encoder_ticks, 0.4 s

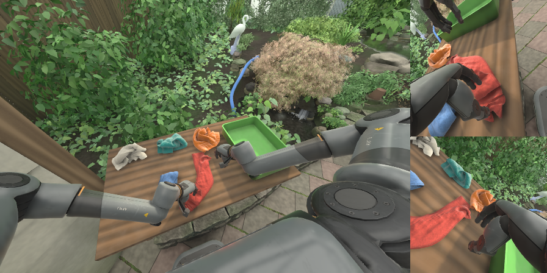R joints 50 84 -98 125 5 -41 97, 469 -240 133, -1 0 -100, 100 9 -1, 45, tips 16 16 124, 26 77 125, 6 78 125, -15 78 121. L joints 69 38 -118 112 13 -39 80, 371 -26 53, -8 13 -99, -59 79 15, 55, tips 16 -11 124, 27 -83 125, 6 -83 125, -16 -83 121. Torso joints 772. Base. Camera 125 -27 746, 64 -23 -73, -33 -94 0
2615,3001,935,3469,2105,1578,3151,45,16,16,124,26,77,125,6,78,125,-15,78,121,2836,2480,702,3325,2201,1600,2958,55,16,-11,124,27,-83,125,6,-83,125,-16,-83,121,772,0,0,2048

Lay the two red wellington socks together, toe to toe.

2615,3001,936,3469,2105,1579,3151,45,17,17,124,26,77,125,6,78,125,-15,77,121,2772,2518,726,3326,2080,1609,2984,67,17,-3,124,28,-90,125,6,-90,125,-17,-90,121,772,0,0,2048
